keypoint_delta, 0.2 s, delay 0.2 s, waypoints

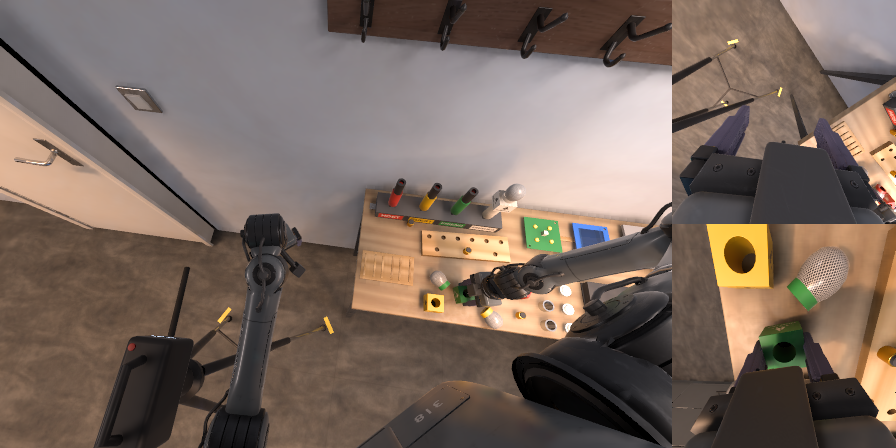R 421 932 120, -15 99 -1, -6 0 100, 51. L -150 726 206, -6 99 10, 85 0 53, 94. Base. Camera 966, 0 93 36, 100 0 0

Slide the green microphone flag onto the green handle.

R499454523501499505501499496 L500500502501501496500499496 B500500500
